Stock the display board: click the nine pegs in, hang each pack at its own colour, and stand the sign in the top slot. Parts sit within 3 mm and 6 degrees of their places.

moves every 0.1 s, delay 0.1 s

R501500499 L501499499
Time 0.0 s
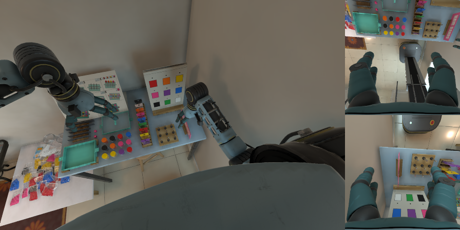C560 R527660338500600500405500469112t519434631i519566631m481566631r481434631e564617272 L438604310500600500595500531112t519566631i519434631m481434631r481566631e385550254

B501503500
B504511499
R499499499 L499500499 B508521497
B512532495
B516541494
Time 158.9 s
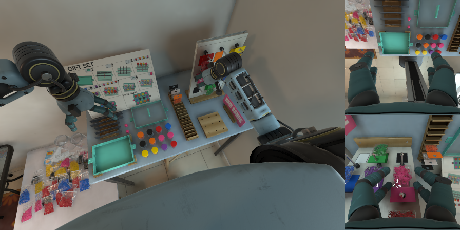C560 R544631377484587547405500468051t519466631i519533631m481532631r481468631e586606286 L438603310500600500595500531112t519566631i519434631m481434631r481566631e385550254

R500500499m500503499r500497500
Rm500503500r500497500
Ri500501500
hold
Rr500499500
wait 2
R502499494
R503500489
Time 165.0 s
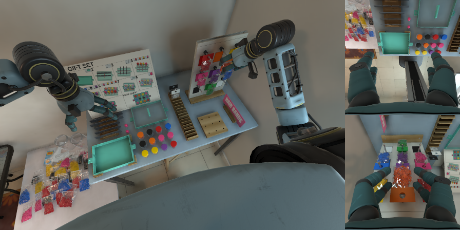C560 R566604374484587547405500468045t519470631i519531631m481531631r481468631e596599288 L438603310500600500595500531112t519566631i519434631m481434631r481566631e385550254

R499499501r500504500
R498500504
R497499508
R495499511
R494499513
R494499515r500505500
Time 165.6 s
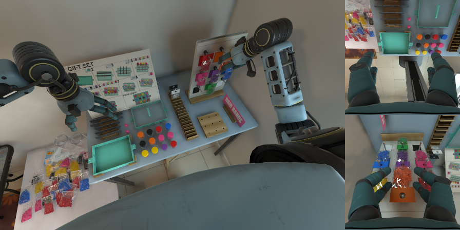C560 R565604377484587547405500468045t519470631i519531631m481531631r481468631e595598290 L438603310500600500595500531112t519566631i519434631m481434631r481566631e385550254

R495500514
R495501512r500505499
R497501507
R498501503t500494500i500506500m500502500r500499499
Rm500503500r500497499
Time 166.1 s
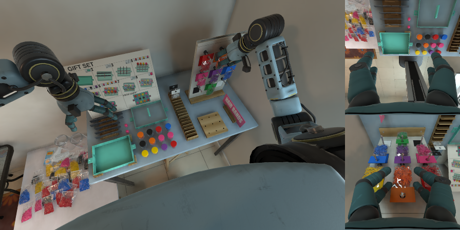C560 R563605383484587547405500468045t519470631i519531631m481532631r481469631e593596295 L438603310500600500595500531112t519566631i519434631m481434631r481566631e385550254

Rm500503500r500497500
Rm500503500r500497500
Rr500497500
Rm500502500
hold
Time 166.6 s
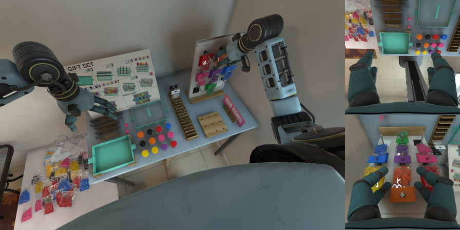C560 R562605383484587547405500468056t519464631i519536631m481535631r481465631e593596295 L438603310500600500595500531112t519566631i519434631m481434631r481566631e385550254

hold
R501499494
R502500489
R502502478
R498506468
R486513460e501516471
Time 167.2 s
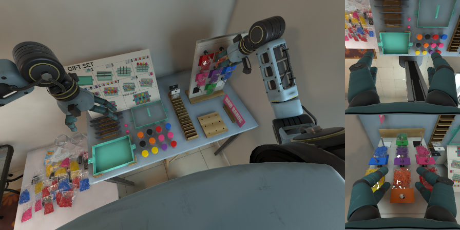C560 R563605380484587547405500468056t519464631i519536631m481536631r481464631e594597292 L438603310500600500595500531112t519566631i519434631m481434631r481566631e385550254

R471522457e495520470
R455532462e488520474
R444538469e483519481
R439543480e476517490
R437546490t499497500i500503500m500503500r500496500e471517498
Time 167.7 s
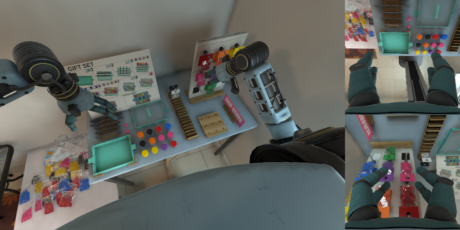C560 R549616364485587548405501469056t519464631i519536631m481536631r481464631e592605280 L438603310500600500595500531112t519566631i519434631m481434631r481566631e385550255

R439549501e466515505
R441551510t500497500e462512509
R447553519e461509513
R454554526m500501500e461505516
R465551529
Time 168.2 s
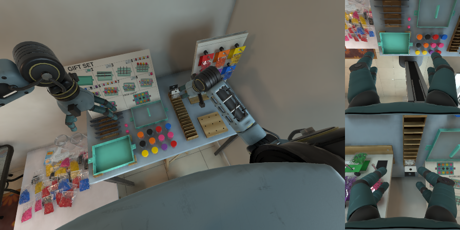C560 R525636365485587547405500469062t519461631i519539631m481539631r481461631e577611282 L438603310500600500595500531112t519566631i519434631m481434631r481566631e385550255

R474546528
R485534521
R492522513
R498511506
hold
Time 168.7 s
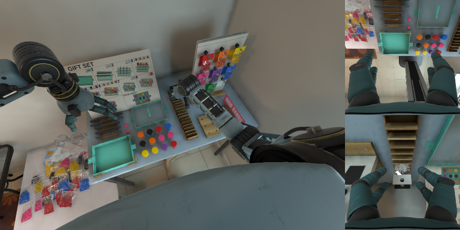C560 R512656376485587547405500468062t519460631i519539631m481539631r481461631e566611288 L438603310500600500595500531112t519566631i519434631m481434631r481566631e385550254

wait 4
R501499500
hold
hold
R500503502
R499507506
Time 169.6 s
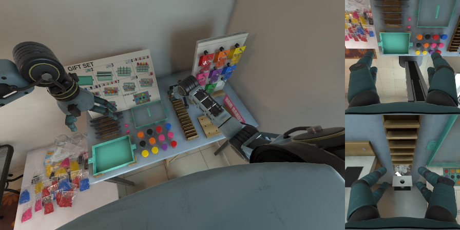C560 R512658377484587547405500468062t519460631i519539631m481539631r481461631e566611289 L438603310500600500595500531112t519566631i519434631m481434631r481566631e385550254

R498514508
R497518509
R499519506
R500516503t500505500i500495500m500495500r500506500
R500511500
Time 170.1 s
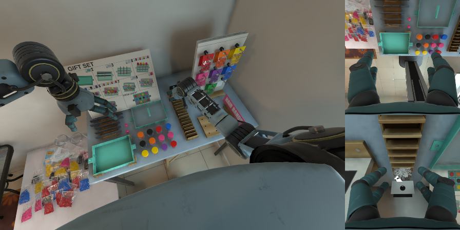C560 R511663380484587547405500468062t519460631i519539631m481539631r481461631e563610291 L438603310500600500595500531112t519566631i519434631m481434631r481566631e385550254

R500506499t500505500i500495500m500495500
Rt500505500i500495500m500495500r500505500
Rt500510499i500485498m500485498r500515498
Rt500503500i500497500m500497500r500503500
Rt500511498i500482496m500481496r500519496
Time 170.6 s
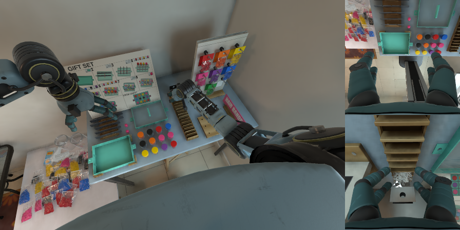C560 R511667381484587547405500468044t519469631i519530631m481532631r481469631e562610291 L438603310500600500595500531112t519566631i519434631m481434631r481566631e385550254

R501496499t500497500i500505500m500499500r500500501
R501491499t500496501i500506501
R501483499m500501500
R501476498
R505471491m500499500
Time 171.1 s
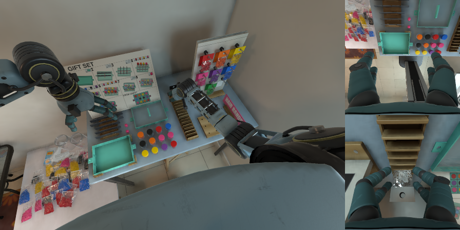C560 R511664381484587547405500468043t519470631i519529631m481532631r481468632e563610291 L438603310500600500595500531112t519566631i519434631m481434631r481566631e385550254

R511471482
R524479469r500502499
R537490459m500498500e538507465
R552499457e547503458
R563503464e551496459
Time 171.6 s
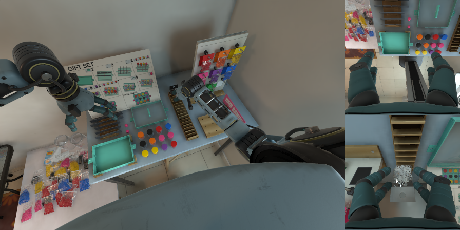C560 R518654372484587548405500468045t519469631i519531631m481532631r481468631e573612284 L438603310500600500595500531112t519566631i519434631m481434631r481566631e385550254

R572504479m500497500r500502500
R576502495
R576500512
R574497524r500503500e531479504
R569496530e522482511
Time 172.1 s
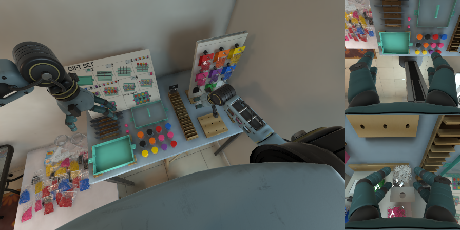C560 R545655363484587547405500468045t519469631i519531631m481532631r481468631e594607271 L438603310500600500595500531112t519566631i519434631m481434631r481566631e385550255

R564495531e516484515
R555496528
R548499523
R538502517m500497499r500503499
R530505512
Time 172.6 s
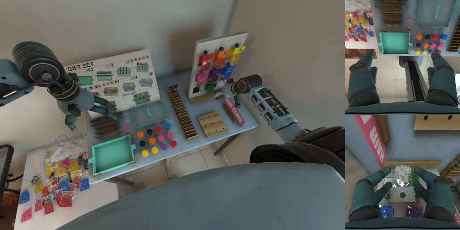C560 R575654377484587547405499468045t519469631i519531631m481532631r481468631e602599276 L438603310500600500595500531112t519566631i519434631m481434631r481566631e385550254

R520505508m500496499
R512504505r500504500
R506503502
hold
hold
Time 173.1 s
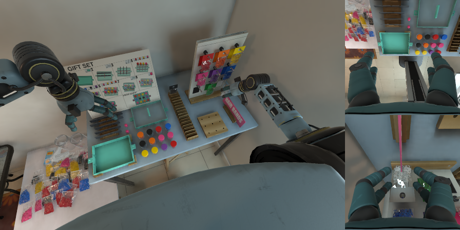C560 R584656381484587547405500468045t519469631i519531631m481531631r481468631e602598279 L438603310500600500595500531112t519566631i519434631m481434631r481566631e385550254

hold
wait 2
R499499498
R498498498
Rr500505499
Rm500496500
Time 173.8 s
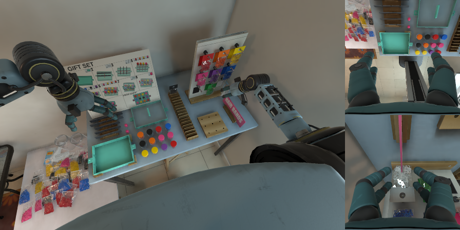C560 R584657381484587547405500468045t519469631i519531631m481531631r481468631e602598279 L438603310500600500595500531112t519566631i519434631m481434631r481566631e385550254

hold
hold
R499499501
R498499503
R497499507
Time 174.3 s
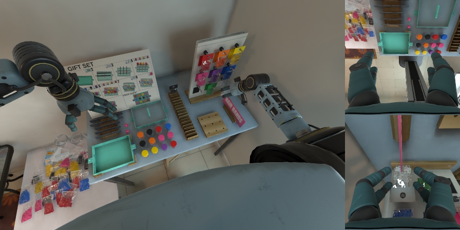C560 R584657381484587547405500468045t519469631i519531631m481532631r481469631e602598279 L438603310500600500595500531112t519566631i519434631m481434631r481566631e385550255

R496499511
R495499514m500495499
R494499515
R494500513
R495501511m500495499r500504500
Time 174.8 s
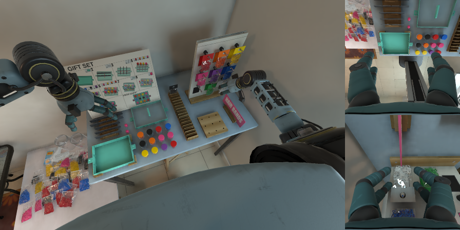C560 R582657386484587547405500468045t519469631i519531631m481532631r481469631e599598284 L438603310500600500595500531112t519566631i519434631m481434631r481566631e385550254

R497501506
R498501503t500494500i500506500m500501500r500498500
Rr500498500
Rm500502500r500497500
Rm500503500r500497500
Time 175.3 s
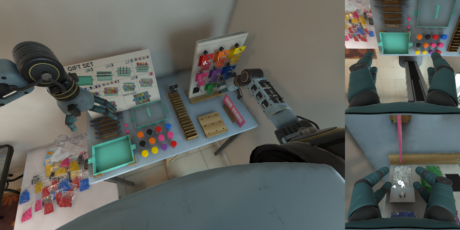C560 R581658389484587547405500468054t519464631i519535631m481532631r481467631e597598288 L438603310500600500595500531112t519566631i519434631m481434631r481566631e385550254

Rm500504500r500497500
hold
hold
hold
R502497495
R503494489
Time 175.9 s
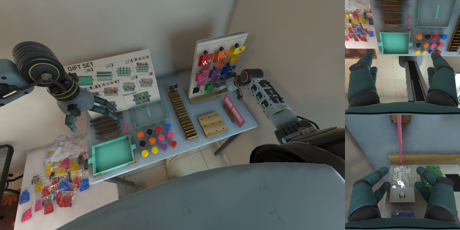C560 R581658389484587547405500468056t519463631i519536631m481536631r481464631e597598288 L438603310500600500595500531112t519566631i519434631m481434631r481566631e385550254

R502490478501500499500
R498488468501501497500e516500471
R485487459502502494500e514503466
R469487456502503491500e506507467
R449486458503503490500e495512476
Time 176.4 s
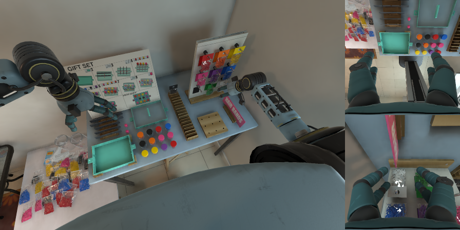C560 R579653378489587549405505470057t519463631i519536631m481536631r481464631e602598278 L438603310500600500595500531112t519566631i519434631m481434631r481566631e385550254

R434485464503504490500e482518488
R424485473503503492500e470522501
R420484481503503494500e461524513
R419485489e453522521
R419486495t500497500i500503500m500503500r500497500e448519526
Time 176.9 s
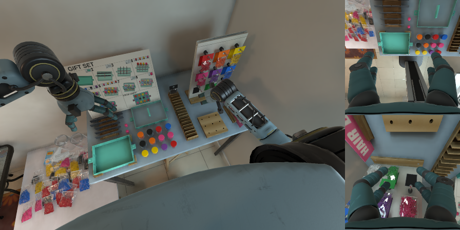C560 R549647365503585553405519475057t519463631i519536631m481536631r481464631e594606274 L438603310500600500595500531112t519566631i519434631m481434631r481566631e385550255

R420489505499499502500e444514529
R423494514498498505500m500503500r500497500
R434504528498496508500
R446514539497496510500i500501500
R465525543497496511500
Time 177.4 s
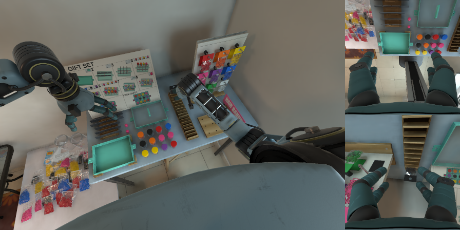C560 R517646372498586551405514473062t519461631i519539631m481539631r481461631e571611286 L438603310500600500595500531112t519566631i519434631m481434631r481566631e385550255

R480531540497496511500
R492528529498497509500
R499520518499498507500
R502511508
hold
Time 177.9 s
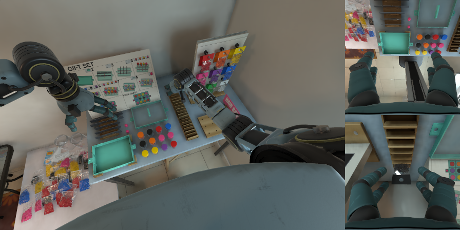C560 R508656385486587547405502469062t519460631i519539631m481539631r481461631e560607296 L438603310500600500595500531112t519566631i519434631m481434631r481566631e385550254

R502502500
hold
hold
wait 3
R502500500
hold
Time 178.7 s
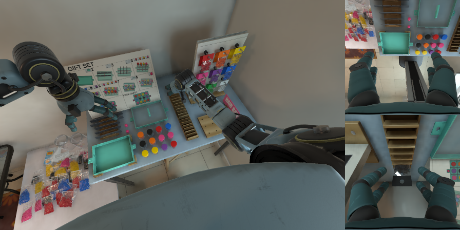C560 R509657386484587547405500469062t519460631i519539631m481539631r481461631e560607296 L438603310500600500595500531112t519566631i519434631m481434631r481566631e385550254

hold
R501499499
hold
hold
R499503502
R498507505
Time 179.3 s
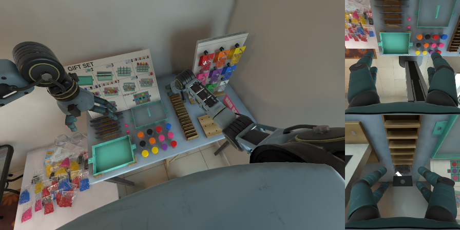C560 R509658386484587547405500469062t519460631i519539631m481539631r481461631e561607296 L438603310500600500595500531112t519566631i519434631m481434631r481566631e385550254

R497514507
R497519508
R498519505
R499516502t500505500i500495500m500495500r500505500
R500510500
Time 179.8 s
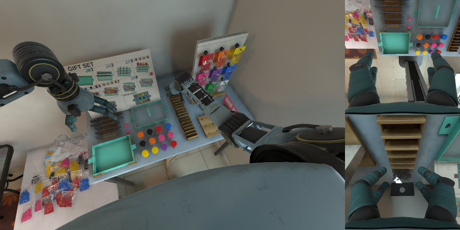C560 R508665389484587547405500469062t519461631i519539631m481539631r481461631e557606298 L438603310500600500595500531112t519566631i519434631m481434631r481566631e385550254

Rt500505500i500495500m500495500r500505500
R501502499t500505500i500495500m500495500r500505500
Rt500505499i500492499m500492499r500508499
Rt500518496i500473493m500473493r500527493
Rt500507498i500490498m500490498r500511498
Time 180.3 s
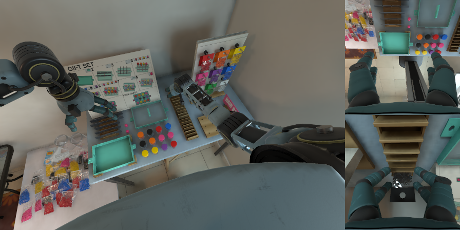C560 R508667390484587547405500469047t519468631i519532631m481532631r481468631e556606299 L438603310500600500595500531112t519566631i519434631m481434631r481566631e385550254

R500496499t500496501i500506501m500501500r500499500
R500491499
R501482499
R502475497m500499501
R502469490
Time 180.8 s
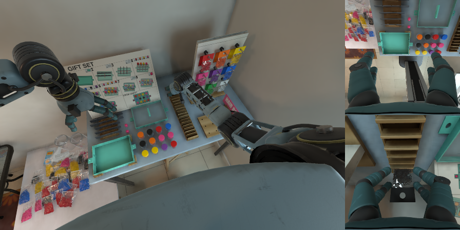C560 R508663390484587548405500469044t519470631i519530631m481532631r481468631e557606299 L438603310500600500595500531112t519566631i519434631m481434631r481566631e385550254

R504469479r500501500
R512476462e524514474
R523486448m500498500r500502500e534517463
R538497443e545515455
R552503447e552507454
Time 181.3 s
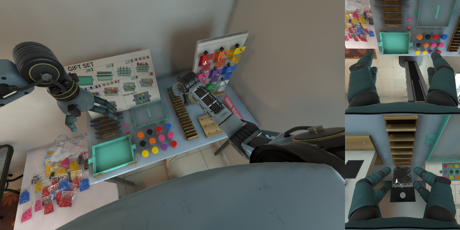C560 R513653376484586548405500469045t519469631i519531631m481532632r481468631e566610290 L438603310500600500595500531112t519566631i519434631m481434631r481566631e385550254

R564507461m500498499e555498459
R570508477m500497499r500502500e553490467
R566508495r500503500
R556506507
R538503513
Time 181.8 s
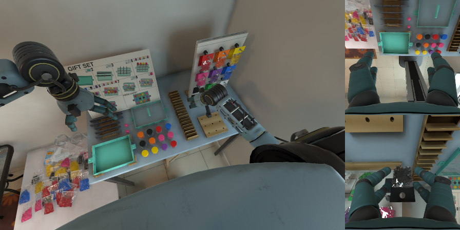C560 R539656364484586548405500468045t519469631i519531631m481531631r481468631e588609274 L438603310500600500595500531112t519566631i519434631m481434631r481566631e385550255

R522501512
R509500508
hold
Rr500504500
hold
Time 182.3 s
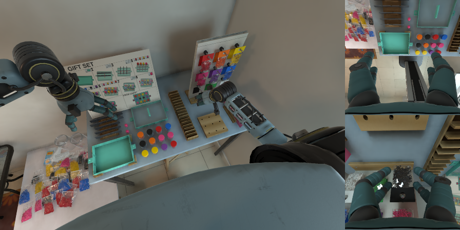C560 R547657368484587547405500469045t519469631i519531631m481532631r481468631e593606275 L438603310500600500595500531112t519566631i519434631m481434631r481566631e385550255

Rm500497499
hold
hold
R500499501m500496500
R499499503
R497500507r500504499
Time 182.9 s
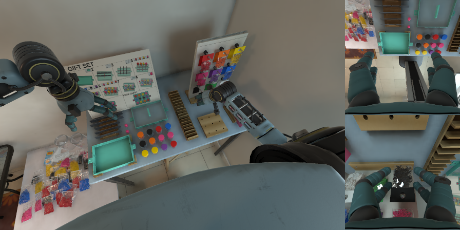C560 R547657368484587547405500469045t519469631i519531631m481532631r481469632e593607275 L438603310500600500595500531112t519566631i519434631m481434631r481566631e385550255

R496500511
R495499514
R494499515
R495500513
R496501511
